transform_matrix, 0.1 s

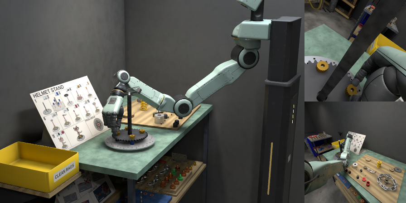R 506 542 65, -9 3 -100, -11 99 4, 5, tips 12 40 147, 22 75 149, 8 53 77, -13 51 69. Camera -607 2163 763, 47 -84 -27, -87 -49 0
matrix: -0.990 -0.112 -0.088 0.506 -0.115 0.993 0.033 0.542 0.083 0.043 -0.996 0.065; gripper: 0.005; thumb: 0.012 0.040 0.147; index: 0.022 0.075 0.149; middle: 0.008 0.053 0.077; ring: -0.013 0.051 0.069

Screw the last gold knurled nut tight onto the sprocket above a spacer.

matrix: -0.995 -0.042 -0.090 0.504 -0.045 0.998 0.040 0.542 0.088 0.044 -0.995 0.065; gripper: 0.000; thumb: 0.022 0.058 0.142; index: 0.024 0.058 0.144; middle: 0.008 0.054 0.076; ring: -0.013 0.051 0.068
